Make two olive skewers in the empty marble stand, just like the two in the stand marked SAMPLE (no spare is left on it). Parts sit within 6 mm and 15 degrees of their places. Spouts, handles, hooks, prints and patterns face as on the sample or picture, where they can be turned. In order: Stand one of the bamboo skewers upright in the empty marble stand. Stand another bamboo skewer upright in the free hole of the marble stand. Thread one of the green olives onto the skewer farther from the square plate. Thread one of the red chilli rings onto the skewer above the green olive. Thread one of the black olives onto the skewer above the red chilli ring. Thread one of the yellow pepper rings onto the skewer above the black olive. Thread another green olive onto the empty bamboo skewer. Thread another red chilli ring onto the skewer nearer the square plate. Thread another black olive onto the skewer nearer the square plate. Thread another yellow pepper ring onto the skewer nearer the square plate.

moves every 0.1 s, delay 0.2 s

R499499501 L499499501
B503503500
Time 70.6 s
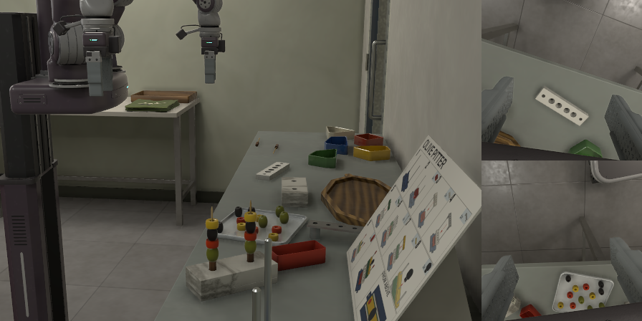C514 R422539573500600500498500600094e398436620 L478546694501600500499500600094e427445713

B510509500
B520519500
B529528500
B537536500
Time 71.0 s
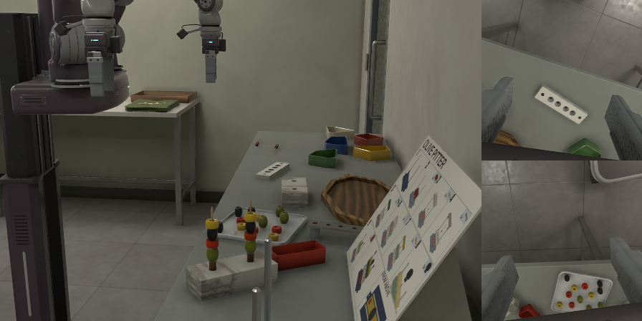C514 R425540576501600500499500600094e402436624 L480545697501600501499499600094e431444717

B543541500
B546544500
B547545500
B545543500
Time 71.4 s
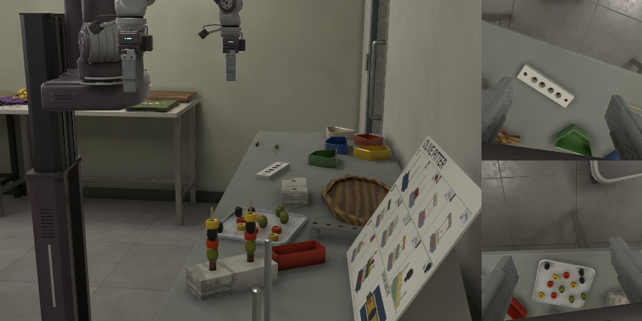C514 R443539594500600500498500600094e418436640 L499546715500600500498500600094e447444733

B540539500
B534533500
B527525500
B517515500
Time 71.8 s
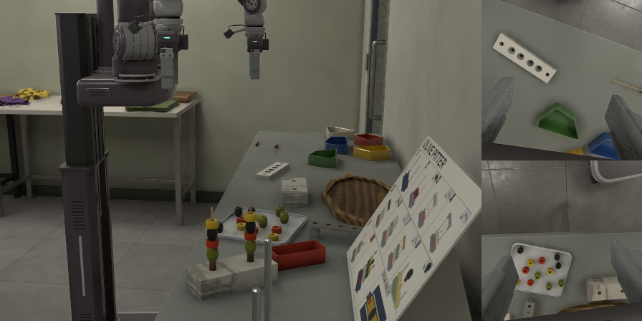C514 R460539611500600500499500600094e435436656 L516546732500600500499500600094e464444750

B507506500
hold
hold
hold
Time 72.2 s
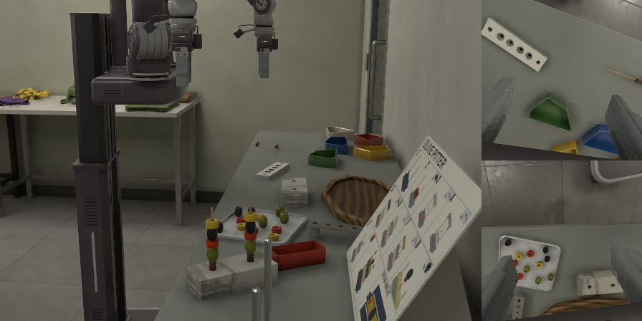C514 R464539615500600500499500600094e439436661 L520546736500600500499500600094e468444754

hold
hold
hold
hold
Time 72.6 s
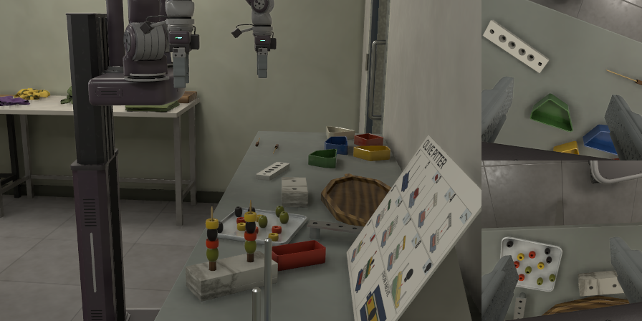C514 R464539614500600500499500600094e439436660 L520546735500600500499500600094e468445754

hold
L499503504502497500460
L501507510503494499460
L504513517505490499464
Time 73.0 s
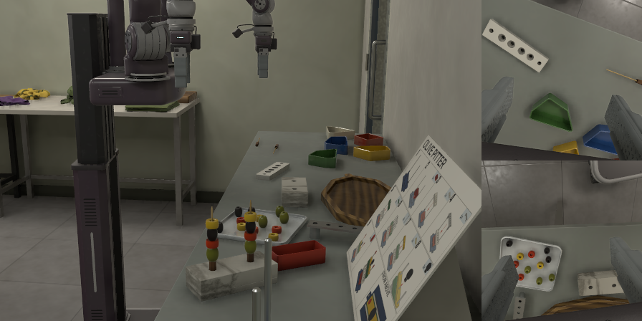C514 R464539614500600500499500600094e439436660 L520546736500600501497499600076e469445754

L505518522507486499500
L506520524509484498500
L506520524509483497500
L506520525509484496500
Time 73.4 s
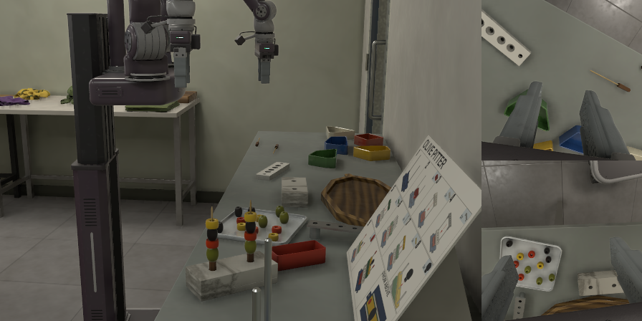C514 R464539614500600500499500600094e439436660 L522553744501599510479490597040e473448753

L505520525509484496500
L505520524509484495500
L506520525509484494500
L506520525508484494500
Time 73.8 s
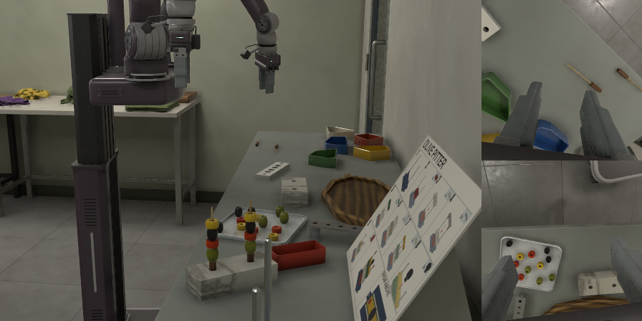C514 R464539614500600500499500600094e439436660 L524562753502597523456480588040e480453753

L506519524508484493500
L506520524508484492500
L506520524508485491500
L506521525507485491500
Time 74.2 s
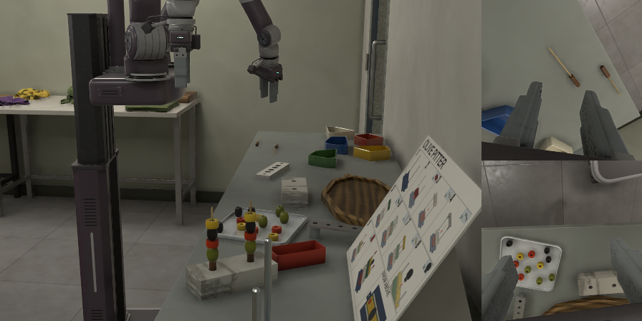C514 R464539614500600500499500600094e439436660 L527571763503594534436476573040e486460753

L506522525507485490500
L506523525507484489500
L506524526506484489500
L507526526505485488500
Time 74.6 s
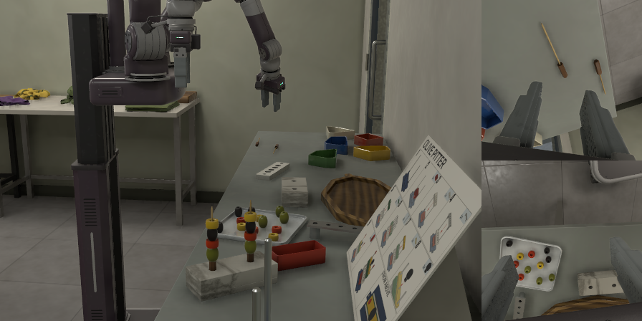C514 R464539614500600500499500600094e439436660 L530580773506589544419479554040e492468755

L507528527505485488500
L507533528505484487500
L507536529504484487500
L506536526503487489500
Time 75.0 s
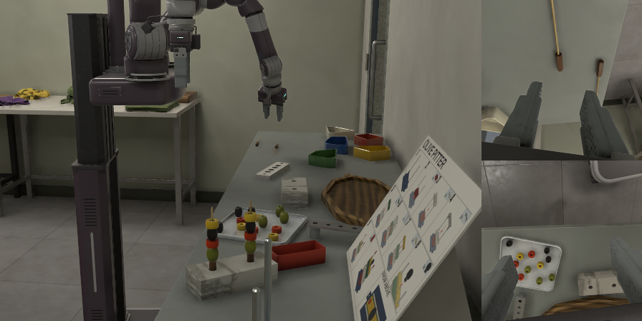C514 R464539614500600500499500600094e439436660 L533593784509585552406490533040e498481758

L504533522502490492500
L502525514501494495500
L501516508
L500507503
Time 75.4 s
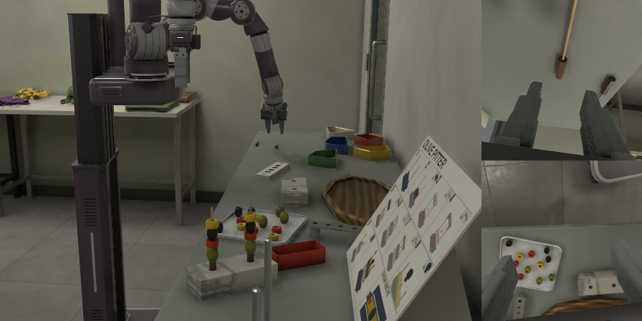C514 R464539614500600500499500600094e439436660 L535607793509582556401500517040e503494762

L500501501500500499500
hold
hold
hold
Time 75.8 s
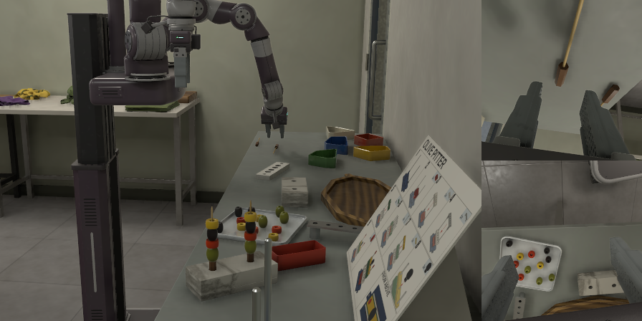C514 R464539614500600500499500600094e439436660 L535609794510582556401501517040e503497763

hold
L499499501
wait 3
L499504503500500500488
L500509505
L500515508
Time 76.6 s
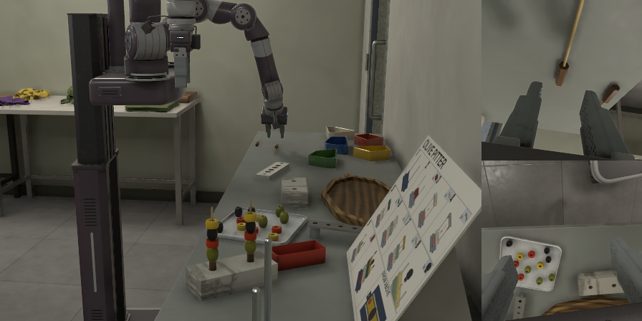C514 R464539614500600500499500600094e439436660 L535609794510582556401501517028e503497763

L502519510
L501520510
L501516509
L500512507
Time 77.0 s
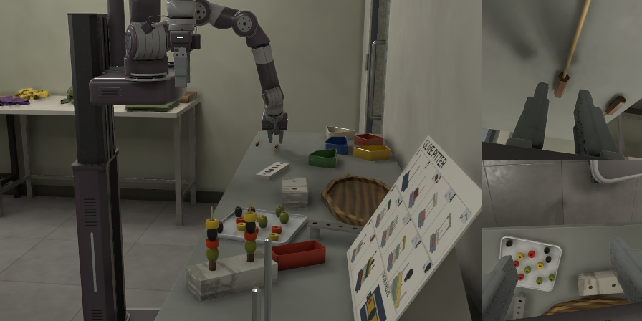C514 R464539614500600500499500600094e439436660 L536617798510582556401500517028e505504766

L500508505
hold
hold
hold
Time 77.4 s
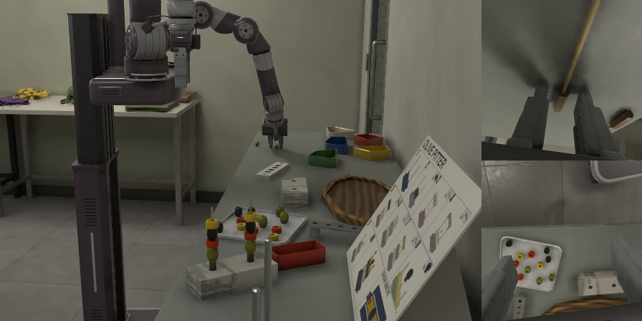C514 R464539614500600500499500600094e439436660 L536620800510582556401500517029e505508767

L499500501499500500479
hold
L499500501500500500500
hold
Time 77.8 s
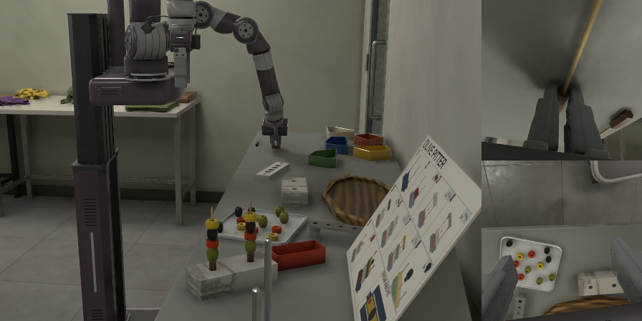C514 R464539614500600500499500600094e439436660 L536620800510582556401500517012e505508767

L499500501500500500495
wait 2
L499492501
L499482499
L499467493498500500500
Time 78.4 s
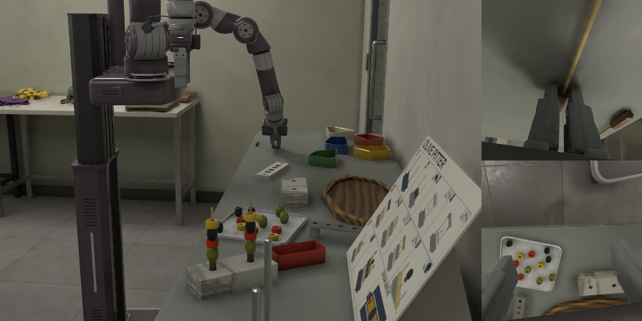C514 R464539614500600500499500600094e439436660 L536620800510582556401500517012e505507767

L498458484495500501500
L499457470490499502500
L499462458487499503500
L499470449484499503500
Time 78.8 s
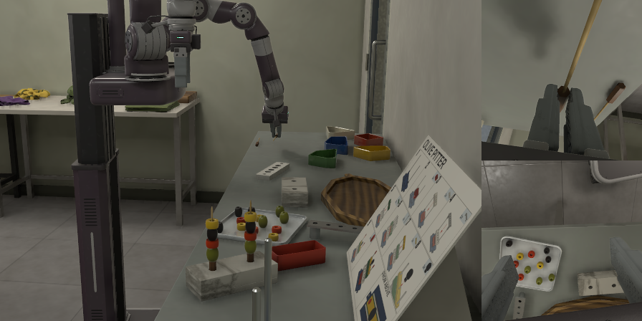C514 R464539614500600500499500600094e439436660 L536604793510586550401501517012e502491765

L499476443482499503500
L499482441480498504500
L500484439479499504500
L500487437479499503500
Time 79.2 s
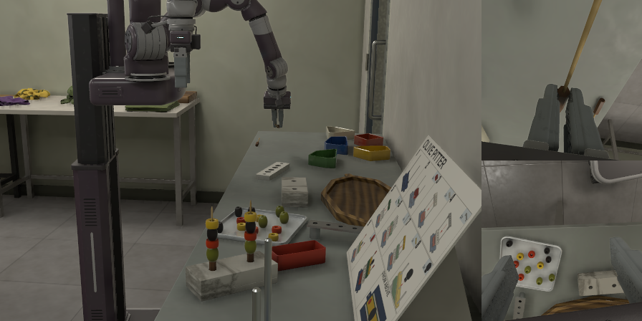C514 R464539614500600500499500600094e439436660 L536594771505596529401501515012e498478759

L499489436479499503500
L499491436479499503500
L500491436478499503500
L500492436478499503500
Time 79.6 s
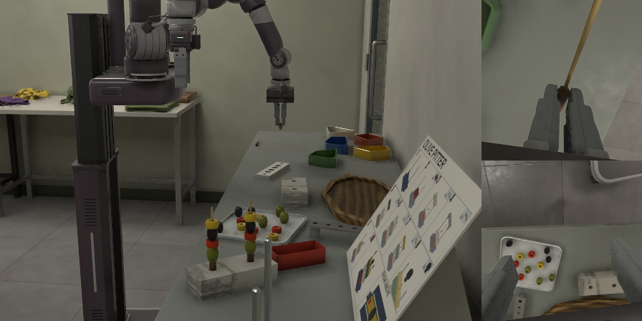C514 R464539614500600500499500600094e439436660 L536589745501600502401501513012e497474753

L500494435478498503500
L500496435478498502500
L500497435478498502500
L500498436478499501500
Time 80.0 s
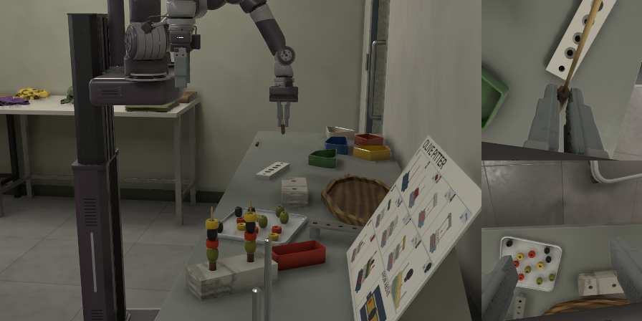C514 R464539614500600500499500600094e439436660 L537587719497597474401500510012e497477747

L500500436478498501500
L500502437478498502500
Re500500501 L501503438478498502500e507528481
L501505439479497501500
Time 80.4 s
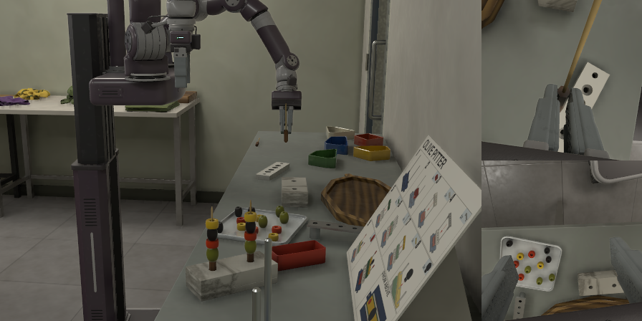C514 R464539614500600500499500600094e439436660 L537588693496585448400500508012e498485740

L501507439480496500500
L501510439481496500500
L501512442482495500500
L501514450487495500500
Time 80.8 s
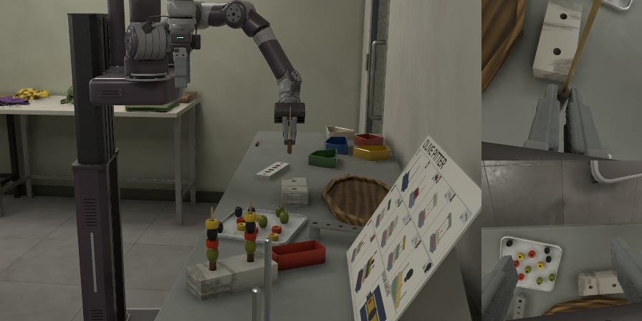C514 R464539614500600500499500600094e439436660 L538591667497568427400500504012e499499732

L501515460491495499500
L500513473495496499500
L499510484
L499504493
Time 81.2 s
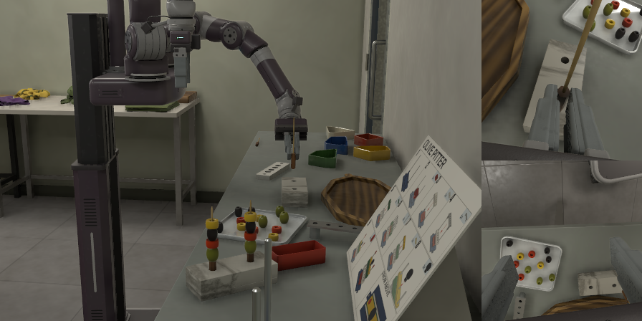C514 R464539614500600500499500600094e439436661 L538598650502558419400500498012e497514725

L499501499500499500500
hold
L499499501
hold
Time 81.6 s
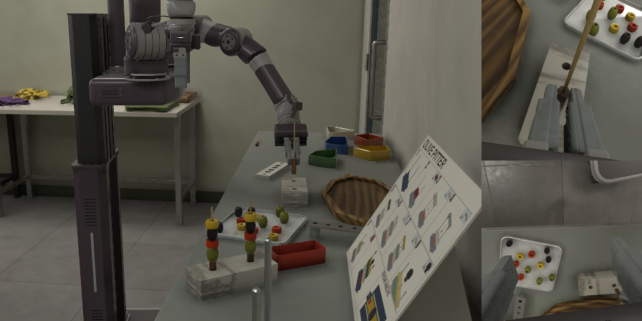C514 R464539614500600500499500600094e439436661 L538599648503558418400500497012e497516724

L499501500
L499504501
L499505501
L499505501
L500505500501500500500
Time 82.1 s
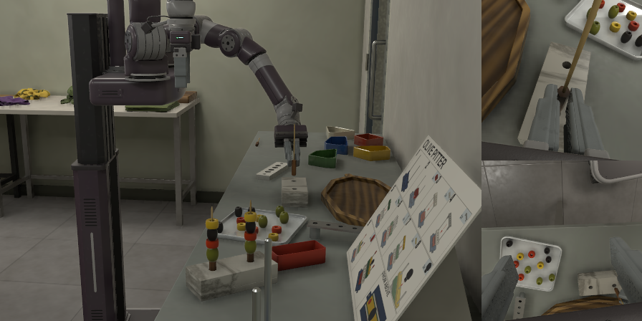C514 R464539614500600500499500600094e439436661 L538601648503558418400500497012e497518723

L500505500
L499505500
L499504501
L499505501
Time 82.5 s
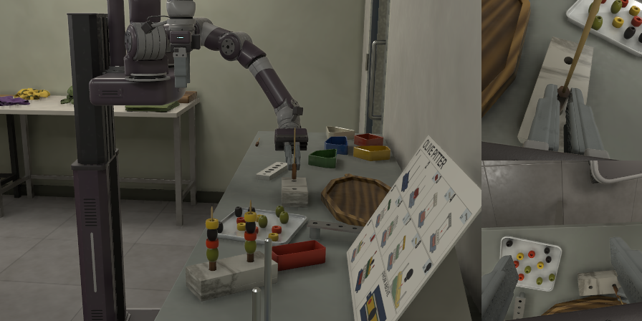C514 R464539614500600500499500600094e439436661 L539603648503559419400500497012e497520723

L499505502
L499505501
L499504501
L499505501
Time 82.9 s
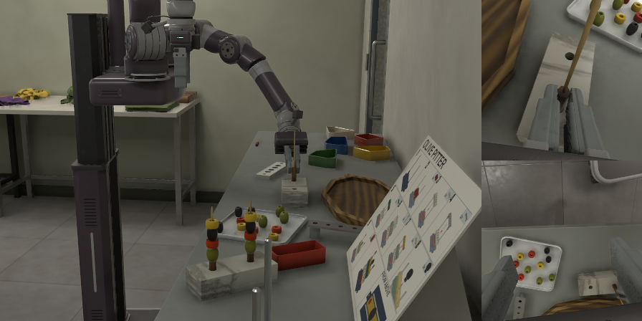C514 R464539614500600500499500600094e439436661 L539606648503559419400500497012e496523723

L499505501
L499505501
L499504501
L499503501
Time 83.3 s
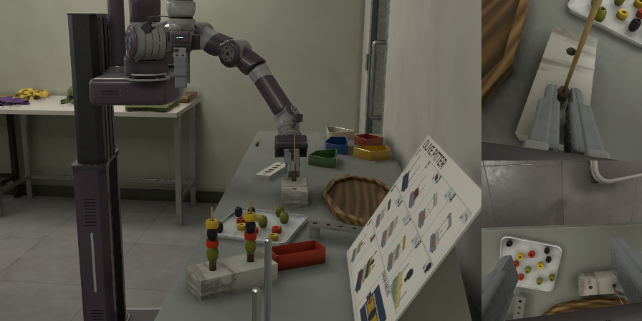C514 R464539614500600500499500600094e439436661 L538608648503559419400500497012e496526724

L499502501
hold
hold
hold
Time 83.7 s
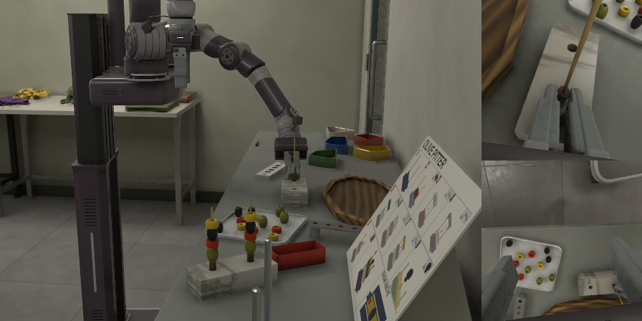C514 R464539614500600500499500600094e439436661 L538610648503559419400500497012e496527724

L499498501500500500516
hold
L499497502
L499497504
L499495508
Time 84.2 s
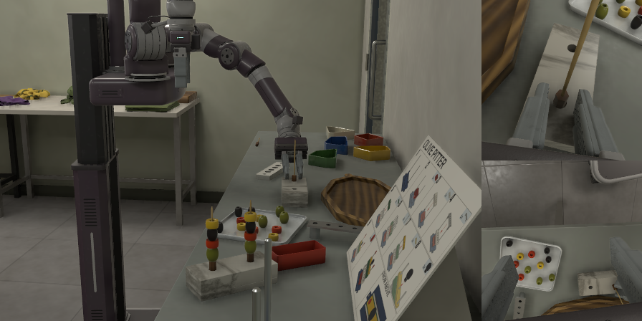C514 R464539614500600500499500600094e439436661 L539609648503559419400500497028e496527724

L498493514
L498485527
L498478541
L497473553502502500500
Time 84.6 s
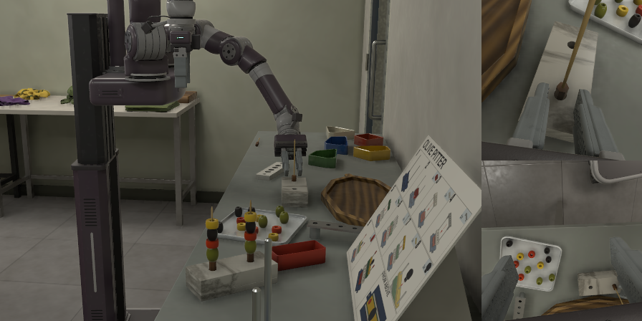C514 R464539614500600500499500600094e439436661 L538606654503559419400500496028e498520726

L495474561506506500512
L493479564512511500500
L491486565517516499500
L491493562521519498500
